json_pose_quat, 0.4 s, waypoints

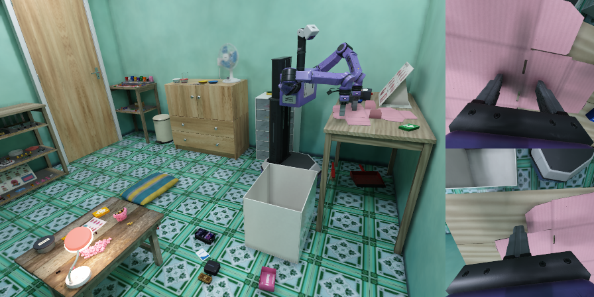R 458 -285 466, 0 0 -100, -32 95 0, 0. L 456 13 434, 0 0 -100, -32 95 0, 70. Base. Camera 870 -1907 950, -60 69 -40, 77 64 -7
{"right": {"position": [0.458, -0.285, 0.466], "rotation": [0.000, 0.165, -0.986, 0.001], "gripper": 0.000}, "left": {"position": [0.456, 0.013, 0.434], "rotation": [0.000, -0.162, 0.987, 0.000], "gripper": 0.070}, "base": [0.000, 0.000, 0.000]}

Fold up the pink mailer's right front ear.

{"right": {"position": [0.456, -0.286, 0.432], "rotation": [0.001, 0.160, -0.987, 0.001]}, "left": {"position": [0.458, 0.013, 0.426], "rotation": [0.000, -0.162, 0.987, 0.001]}, "base": [0.000, 0.000, 0.001]}
